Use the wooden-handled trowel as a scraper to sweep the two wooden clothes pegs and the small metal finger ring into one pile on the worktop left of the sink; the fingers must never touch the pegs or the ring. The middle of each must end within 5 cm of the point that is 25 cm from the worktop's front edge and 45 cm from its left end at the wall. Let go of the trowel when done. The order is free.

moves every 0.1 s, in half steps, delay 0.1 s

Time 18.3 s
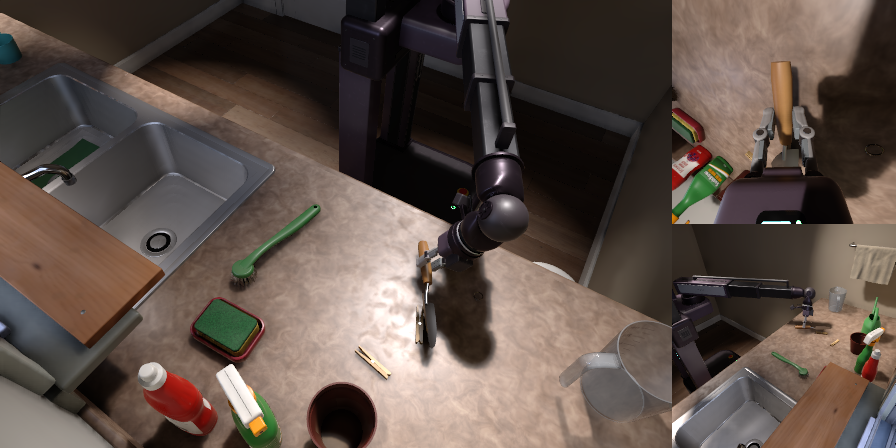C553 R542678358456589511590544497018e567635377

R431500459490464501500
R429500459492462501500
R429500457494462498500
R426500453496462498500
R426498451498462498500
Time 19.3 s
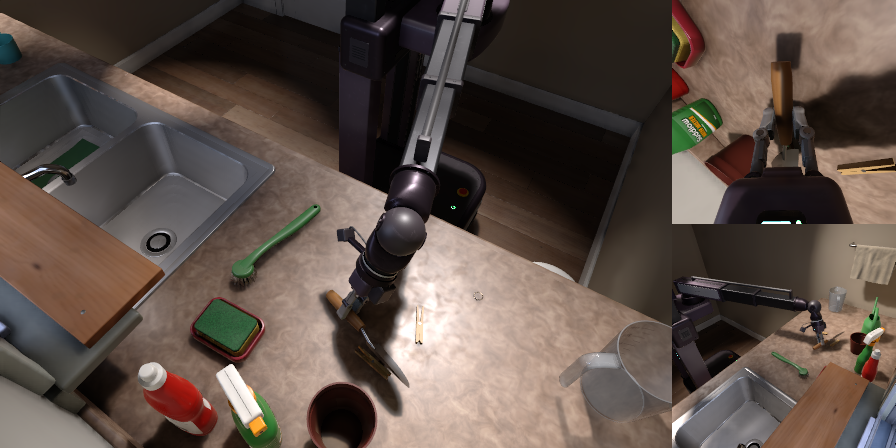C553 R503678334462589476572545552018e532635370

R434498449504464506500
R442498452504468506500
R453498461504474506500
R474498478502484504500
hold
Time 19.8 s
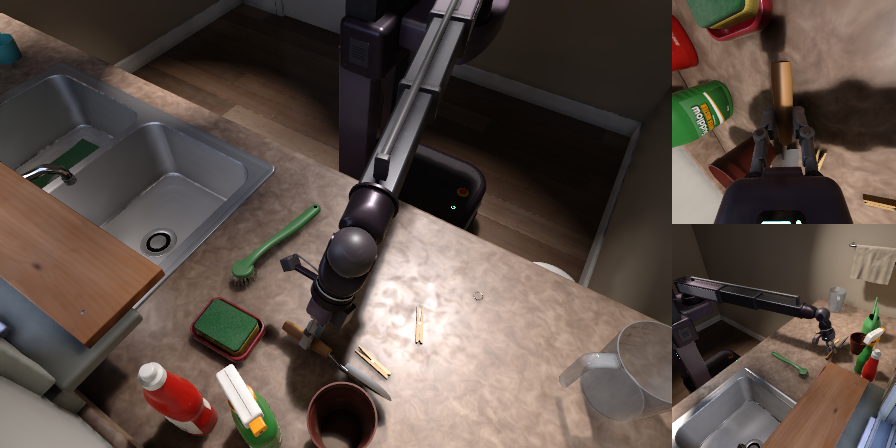C553 R488678321466589469552545573018e515635360

hold
hold
R502502502510500505500
R504504504521500509500
R509504511523502508500
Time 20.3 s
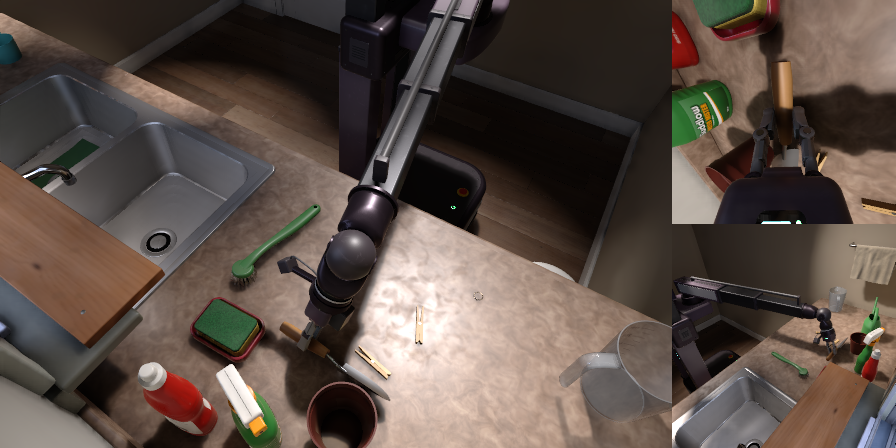C553 R488678322464589473550543575018e514635358

R514502521519504507500
R523500540510510503500
R534498560504518502500
R550498579502526500500
R562498588502534500500
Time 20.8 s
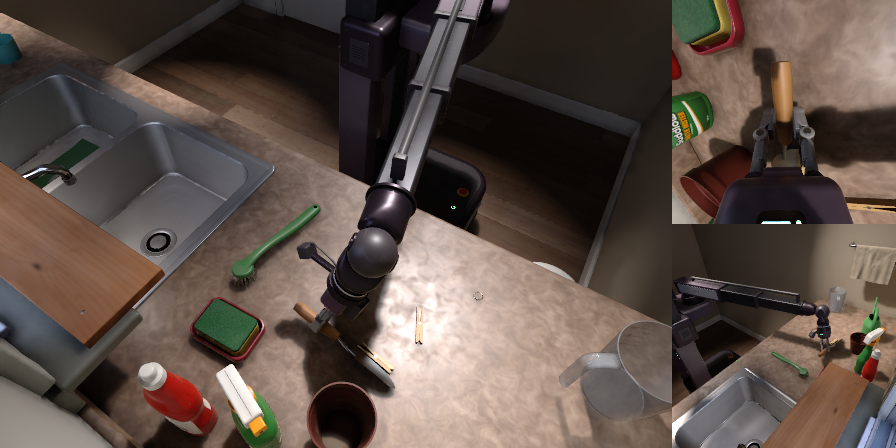C553 R494679332459590487556536574018e521635360

R574500587500538500500
R576500581500536500500
R567500565500530500500
R551500544502524500500
R517500515
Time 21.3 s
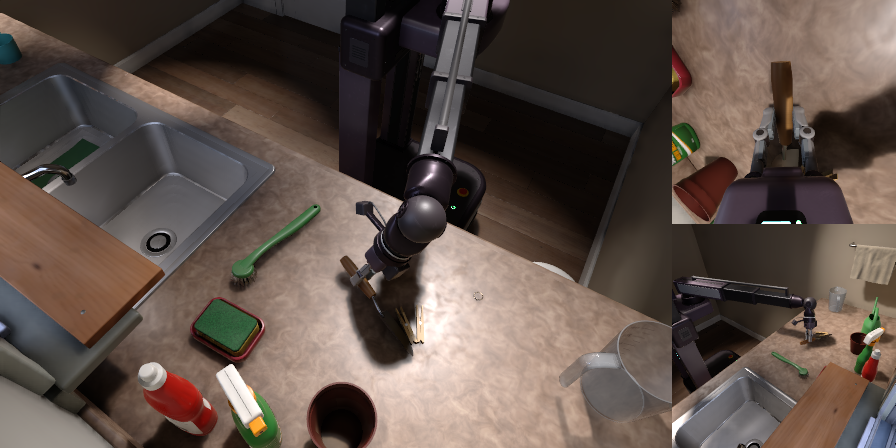C553 R513679353457590500576536554018e540635376

R491500493500504498500
R485500489
R494500494500500500500
hold
hold
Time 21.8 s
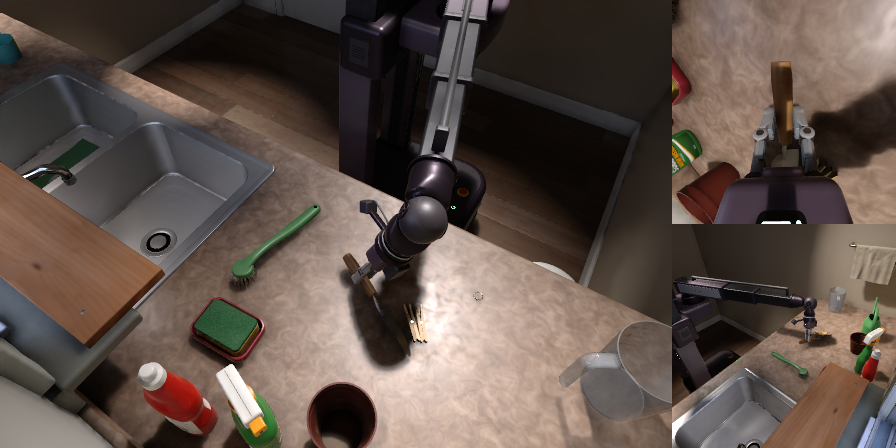C553 R512679353457590502578535551018e540635375

R500500500
R500490500e502492500
R500478500e500478500
R500468500e500470500
R500474500e500474500
hold
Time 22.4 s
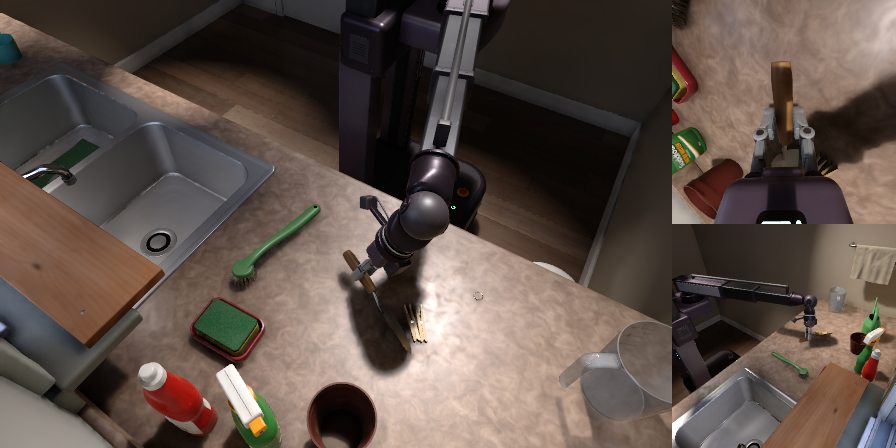C553 R512675353457590502578536551018e540631375

hold
hold
hold
R510500497500512500500
R518500493498524500500
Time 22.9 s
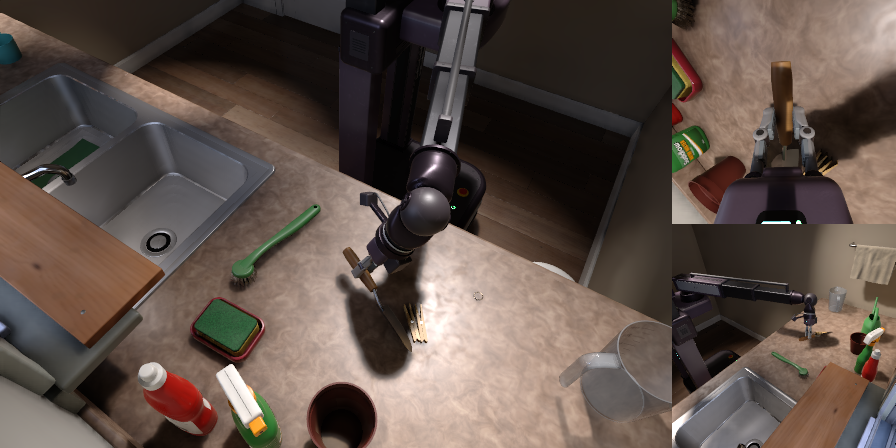C553 R512673353457590502578536551018e540629375

R525500488498532500500
R529500486498538498500
R533502484496546498500
R537502481496554498500
R543502479496560498500
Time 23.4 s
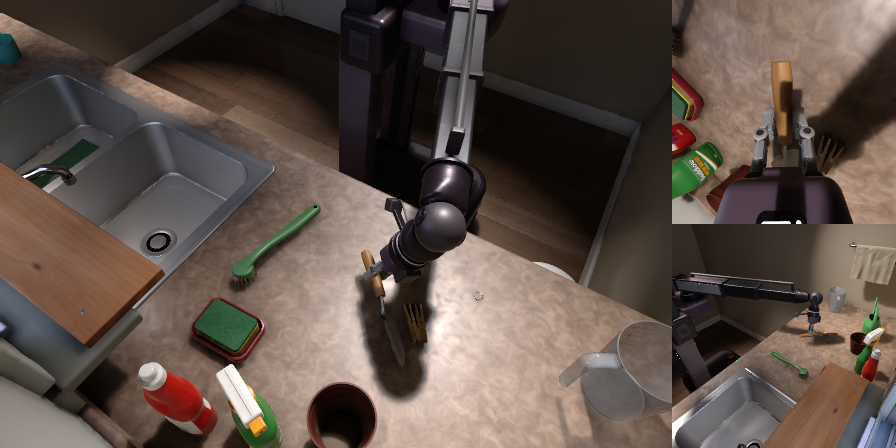C553 R519674349460591513590536524018e544629367

R547500479496564500500
R547500479496566500500
R546500477496568500500
R546502477496568500500
R548500476496568500500
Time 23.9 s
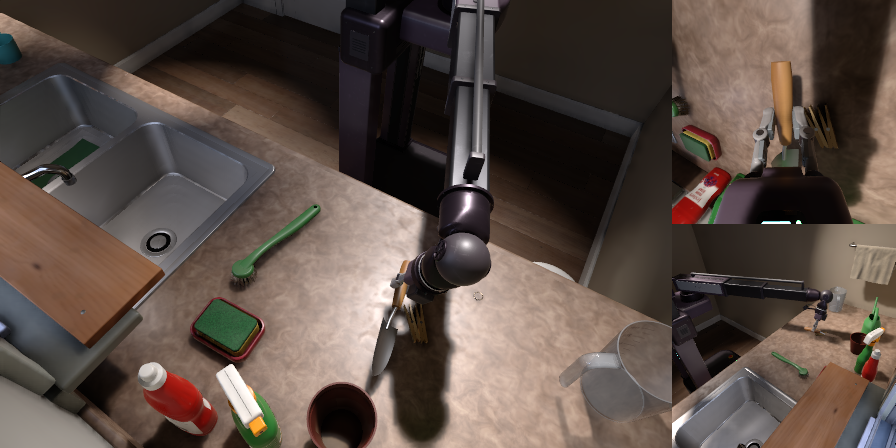C553 R531674344473592530587536467018e549629353

R549500478498568500500
R546500477498568500500
R546502477500568500500
R547502479500570500500
R547500479500568500500
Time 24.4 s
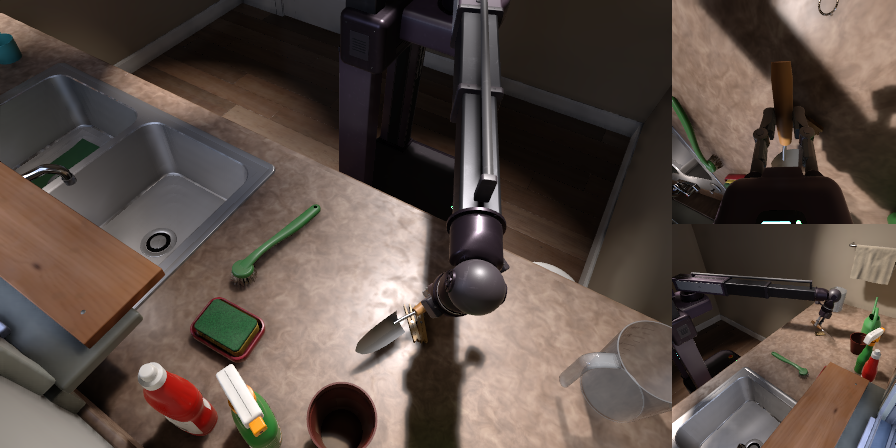C553 R544674337495592539550536421018e551629343

R547498479500568500500
R547498479500570498500
R545498479500568498500
R545498481500568498500
R547498481498568498500
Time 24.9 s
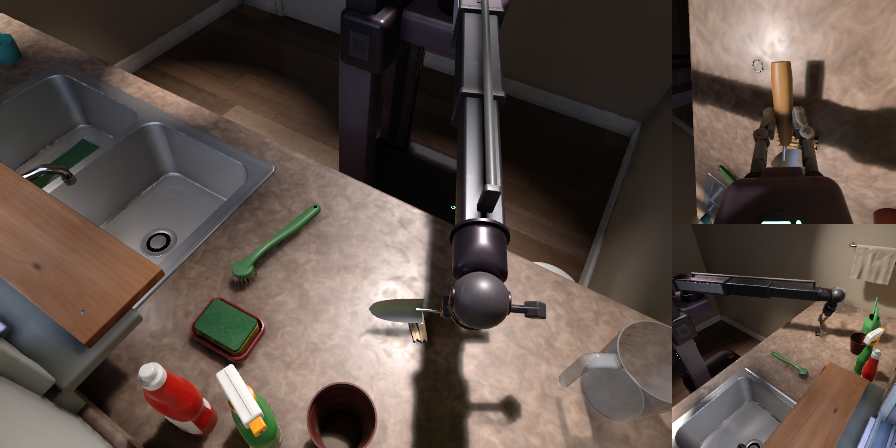C553 R556674331520592535494536407018e551629339

R547498481498570496500
R547498481498570496500
R547500481498568496500
R547500483498566496500
R543498485496562496500
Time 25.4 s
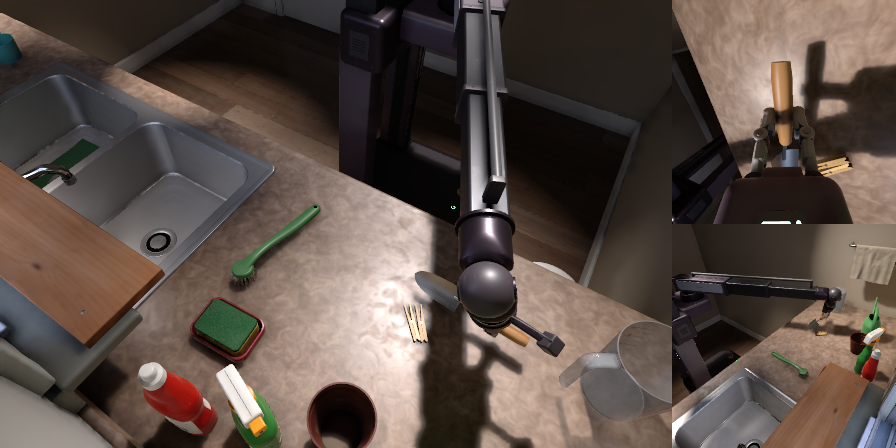C553 R569674326538591514440536428018e555629343

R539498485496556498500
R535498487496550498500
R531498488496544498500
R525498490498536498500
R520498493498528500500
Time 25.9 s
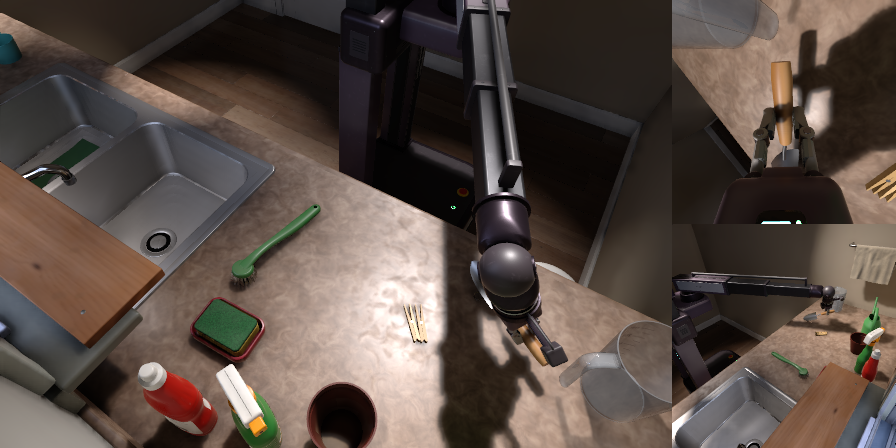C553 R579674322542590490414536464018e562629351

R512500497498516500500
hold
hold
hold
R500504500
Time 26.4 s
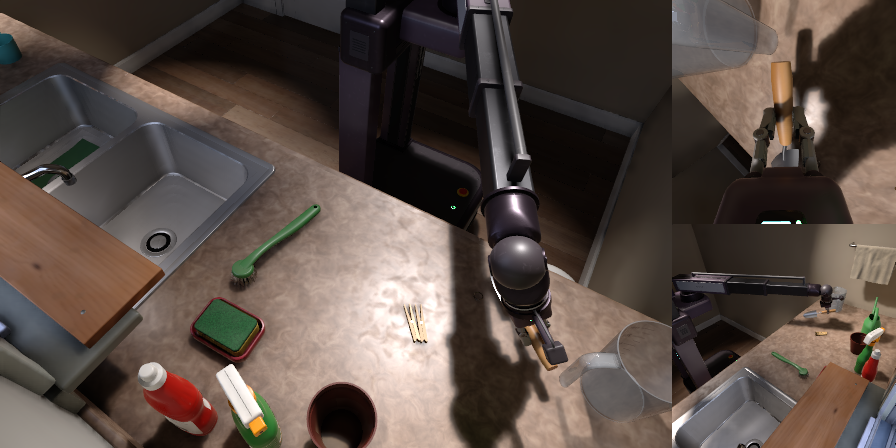C553 R582673321540590484410536476018e566629353

R500516500e500516498
R500528500e500528498
R500530500e500530498
R500518500e500518498
hold
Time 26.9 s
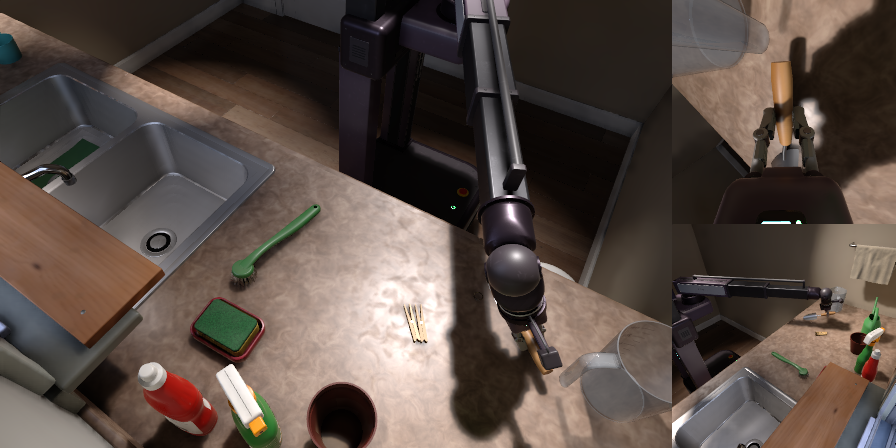C553 R582679321540590484410536476018e566634353

hold
hold
R492498501496500498500
R484496499492498499500
R476496500492496499500
R472498498496492498500
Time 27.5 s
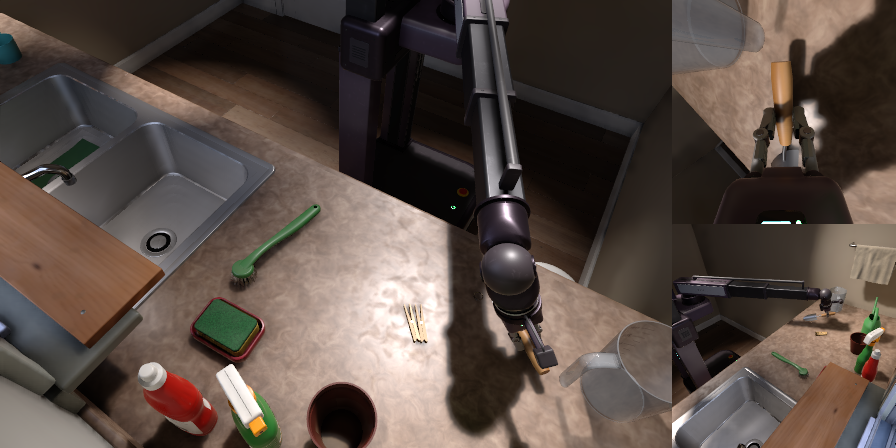C553 R580678321541589482410536474018e564635354

R468500498498486500500
R466500498498480500500
R464500501498478498500
R464498499498478498500
R466498494498478500500
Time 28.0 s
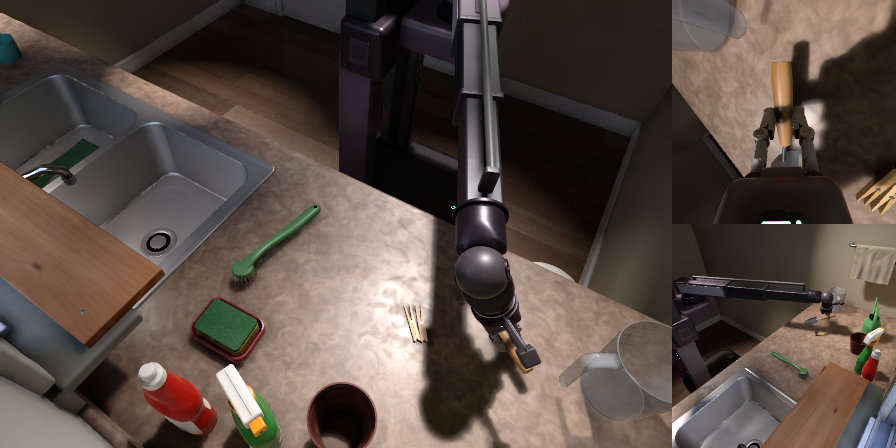C553 R571678321544589486415536461018e555635352

R465498492498478500500
R466500494500478500500
R468500494500478500500
R475500494500484500500
R484500495500488500500
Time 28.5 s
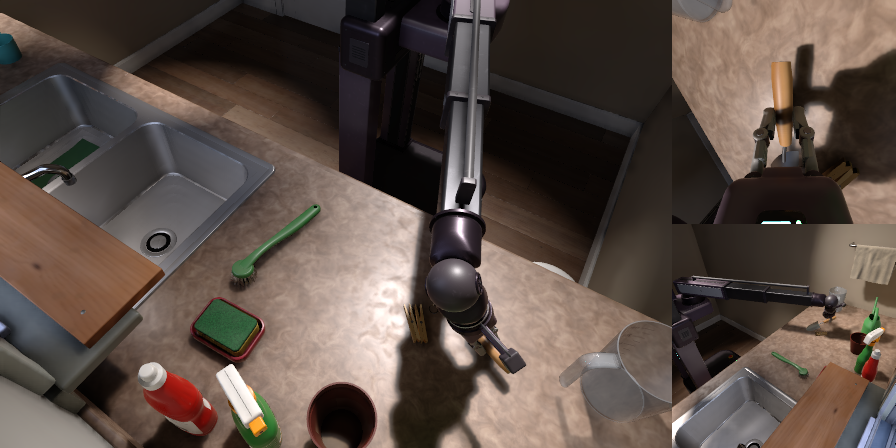C553 R562678320546588494425535444018e545635347

R502500504
R517500511
R517498511
hold
hold
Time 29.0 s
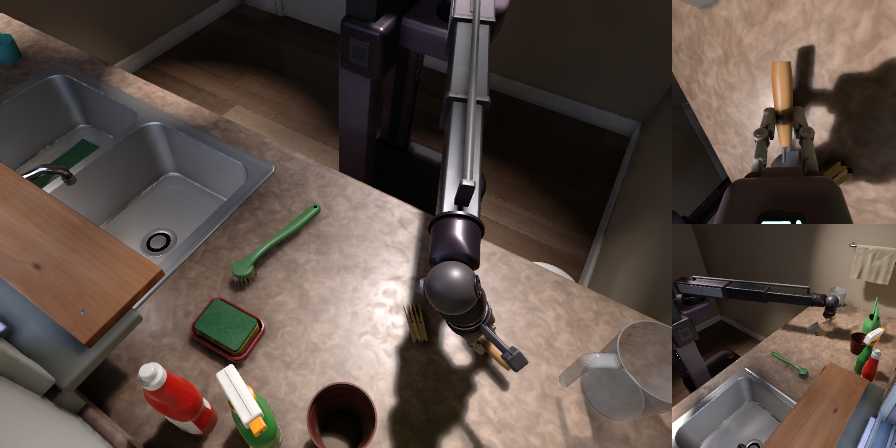C553 R562678321546588496428535440018e545635347

hold
hold
R500490500e498490500
R500476500e498476500
R500468500e498468500
R500474500e498474500
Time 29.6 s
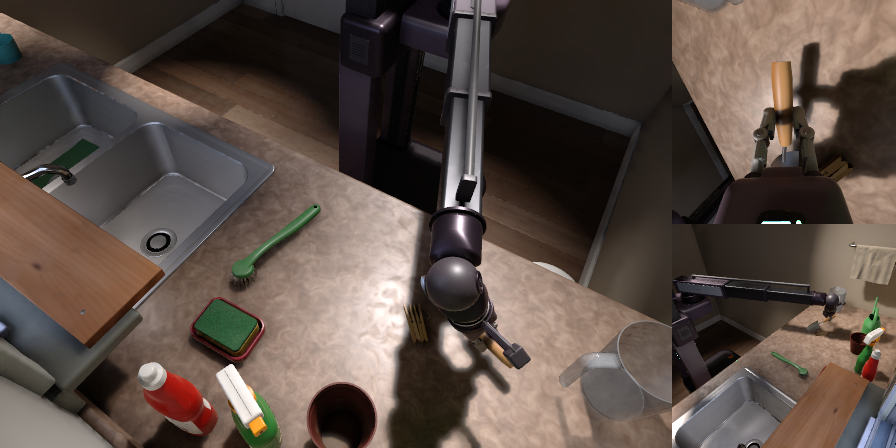C553 R562675321547588496428535440018e545633347

R500488500
hold
hold
hold
R501504518494496506500
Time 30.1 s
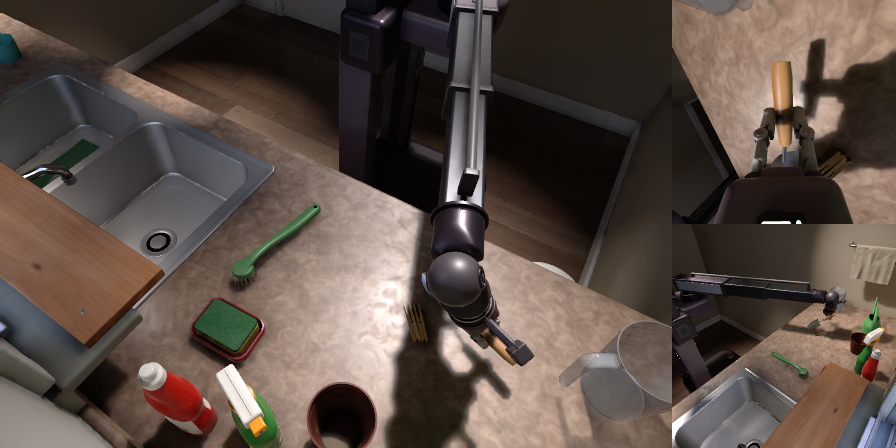C553 R562673321547588496428535440018e545629347

R503510538491492515500
R504512556488490523500
R502514562484488527500
R505512564482488527500
R505510566482488525500
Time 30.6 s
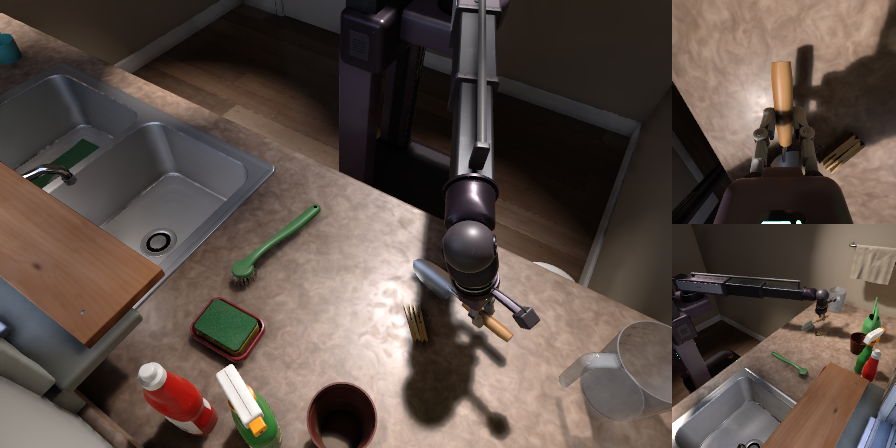C553 R563675333531595490429516432018e552629360

R503506566482486525500
R501502566482486525500
R503500566482486523500
R503496566480486524500
R503494564480486524500
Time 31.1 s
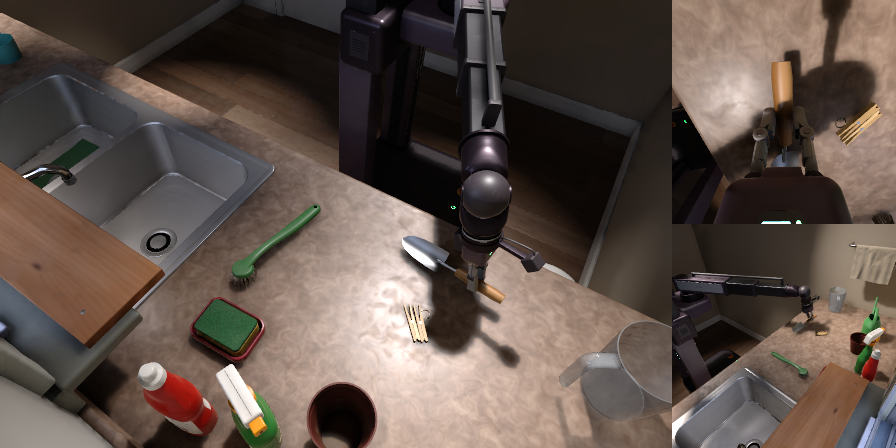C553 R564676351511596476438488423018e562629384

R503492564480486522500
R502490556481488519500
R499490544485490515500
R500494524491494509500
hold
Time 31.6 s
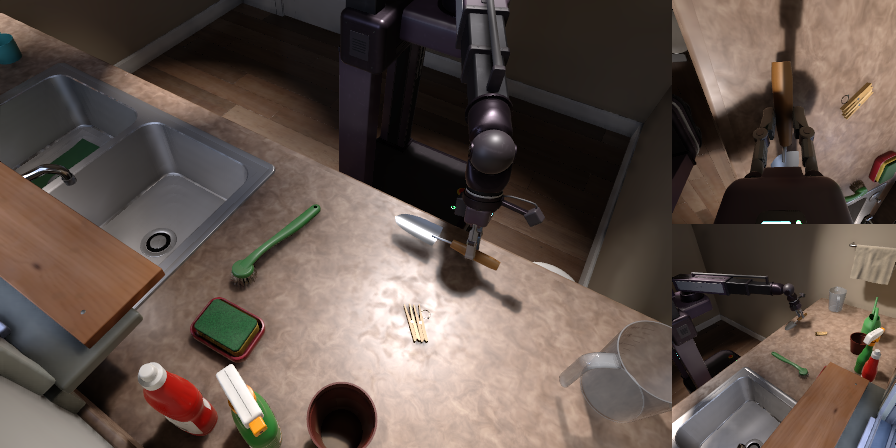C553 R564674365498592460451465420018e569629408

hold
hold
R500502502
R500510502e500512502
R500526500e500526500
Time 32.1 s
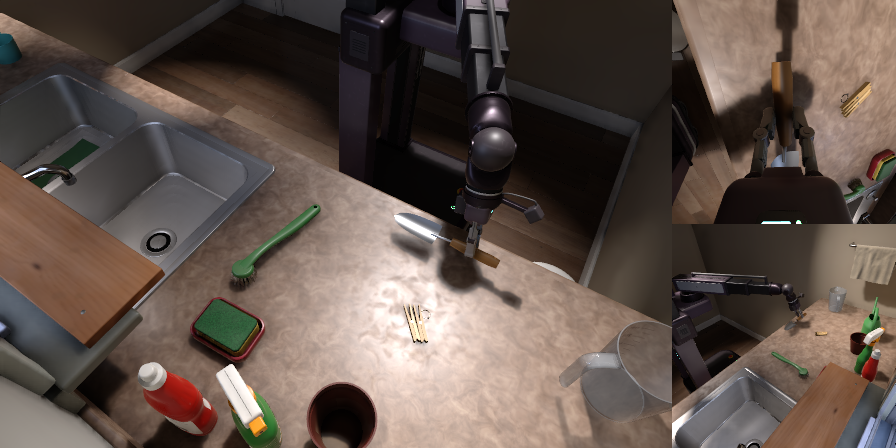C553 R564674366498591460451464421018e569629409

R500538500e500538500
R500540500e500542500
R500530500e500530500
R500514500
hold
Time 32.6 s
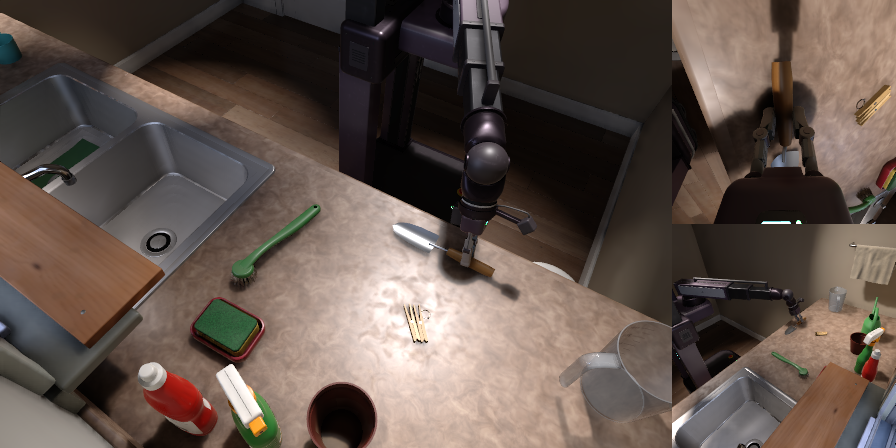C553 R564683365498591460451464421018e569638410

hold
hold
R500500500500500500530
hold
hold
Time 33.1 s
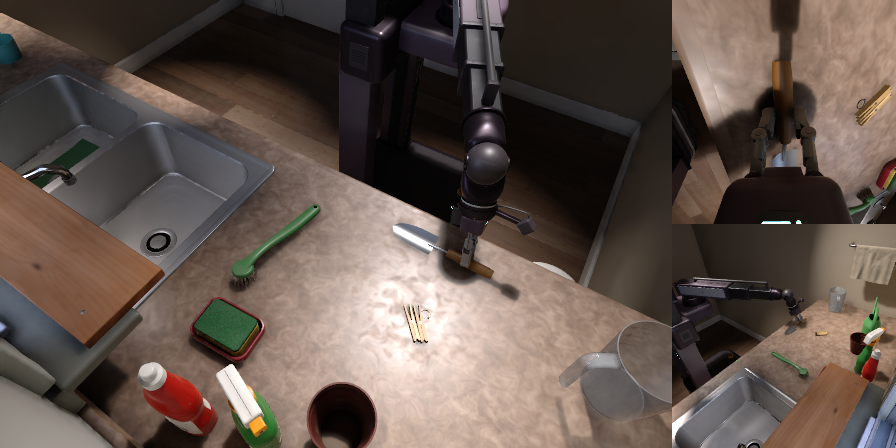C553 R564683365498591460451464421024e569638409

hold
hold
hold
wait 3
R502492500e500492500
R502476500e500476500
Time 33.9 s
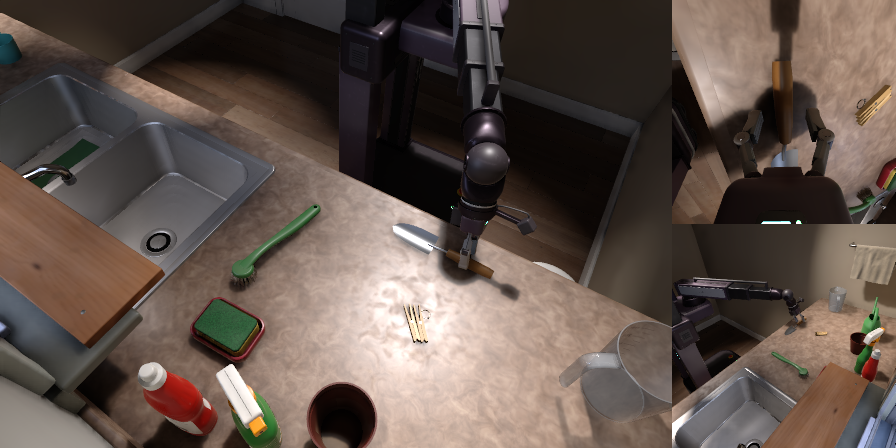C553 R564683365498591460451464421048e569638409

R500458500e500462502
R500446500e498454504
R500442500e498454506
R500444500e500456504
R500444500e500456502
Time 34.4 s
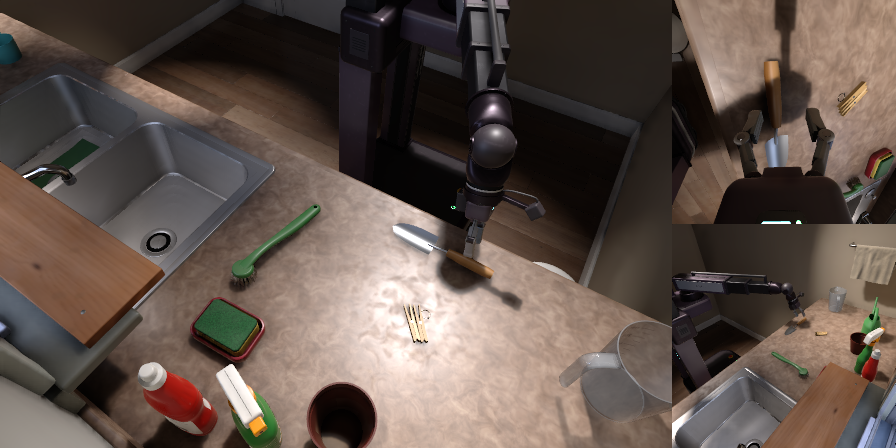C553 R564671366498591458451463421048e569628410

R500444500e500456500
R500446500e500456500
R500450500e500456496
R500462500e500460494
R500480500e500478496
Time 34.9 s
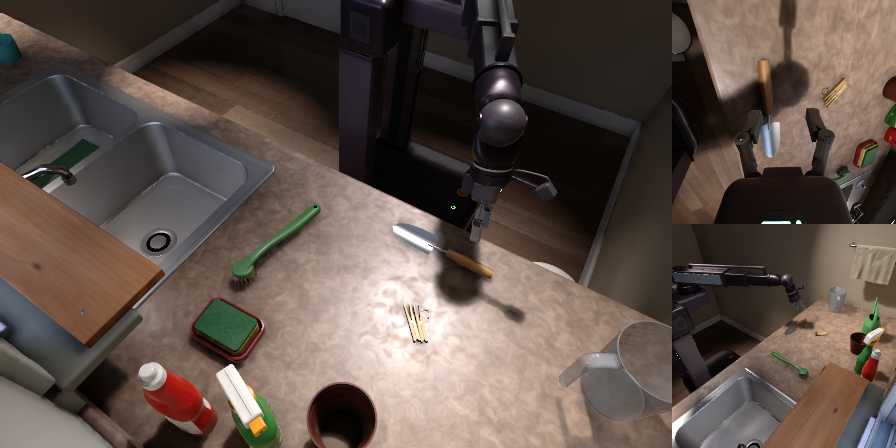C553 R564659366498591459451463421048e569616410

hold
hold
hold
hold
hold
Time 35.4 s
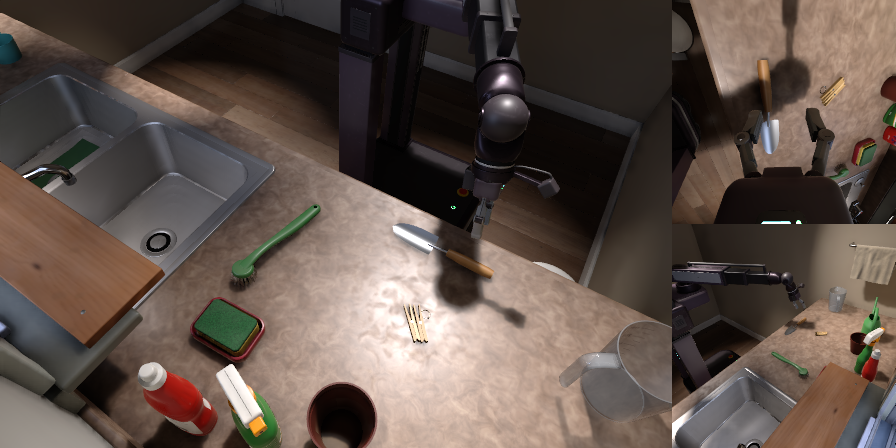C553 R564658366498591460451464421048e569613410

hold
hold
hold
hold
hold
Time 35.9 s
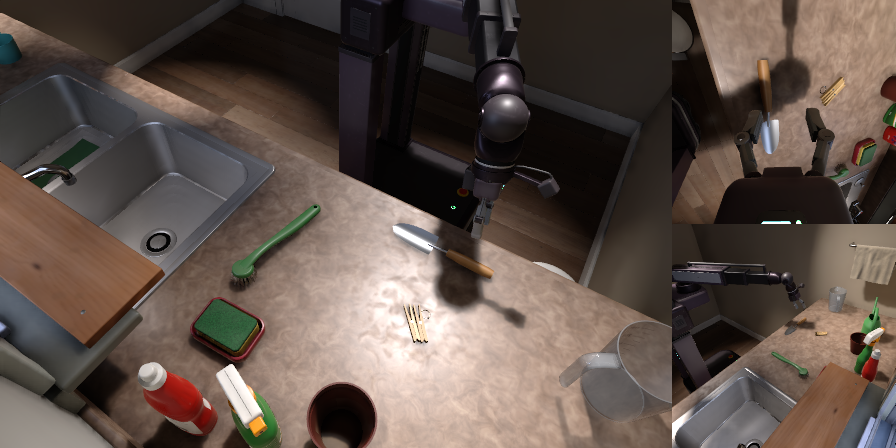C553 R564658366498591460451464421048e569613410

done
